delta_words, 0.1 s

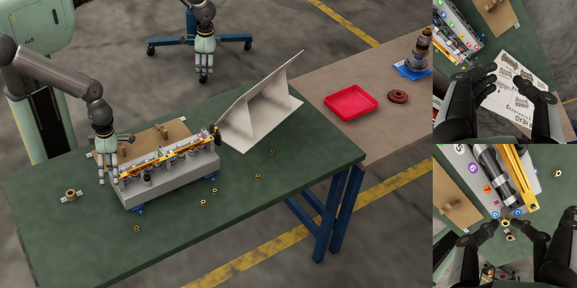R -364 1275 1154, 1 100 2, 6 2 -100, 20, tips 0 -19 145, 23 101 131, 0 18 146, -23 103 129. L -39 1120 1494, 0 100 -1, 14 1 99, 28, tips 0 24 145, 23 -22 146, 0 -22 146, -23 -23 147. Base. Camera 1438, 0 72 70, 100 0 0

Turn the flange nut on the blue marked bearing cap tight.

R right 0 tipaway 0 close 9t500506499i500503498m500496499r500501499 L right 0 open 1t500500500i500500500m500499500r500500500
